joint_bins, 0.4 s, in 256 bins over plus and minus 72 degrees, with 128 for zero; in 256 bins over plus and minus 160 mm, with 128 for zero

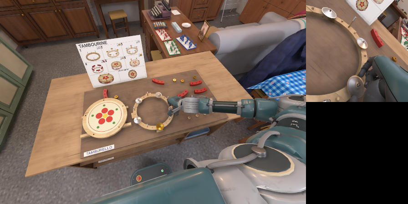R joints 42 71 -83 117 19 -42 67, 431 -236 30, -1 0 -100, 99 17 -1, 27, tips 15 18 107, 16 75 108, 7 44 67, -10 41 59, -21 40 53. Torso joints 772. Base. Camera 119 -24 680, 52 -14 -84, -27 -96 0

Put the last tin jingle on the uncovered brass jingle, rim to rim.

134 136 130 136 140 125 120 83 129 127 129 128 131 128 128 128 132 128 129 131 128 128 131 128 128 128 128
